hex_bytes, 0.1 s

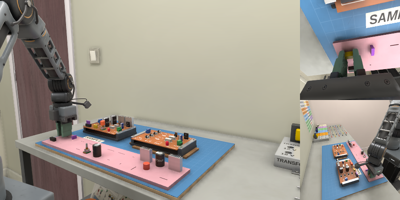R -327 266 857, 0 100 -1, 81 -1 -59, 17. Base. Camera 306, 0 17 99, 100 1 0

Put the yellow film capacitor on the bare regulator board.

800800800800800800FF8800800800
